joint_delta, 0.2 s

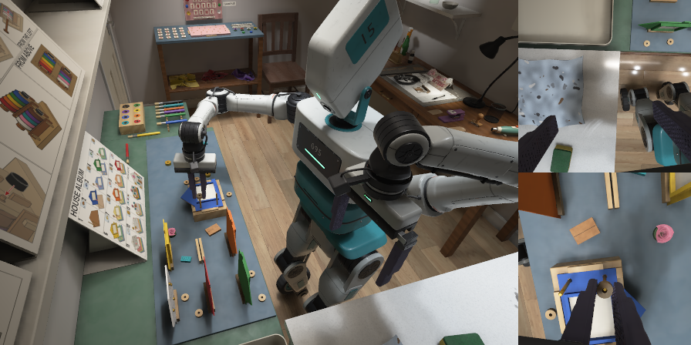R joints 80 48 -74 107 -94 101 -7, 444 -220 122, 1 -1 -100, 90 -43 1, 21. L joints 12 135 20 107 -36 102 -153, 286 334 403, 0 0 -100, 0 -100 0, 128. Torso joints 384. Base. Camera 634 570 912, -36 -67 -65, -89 45 3

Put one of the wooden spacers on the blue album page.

R498501499501498498500479 B500500500
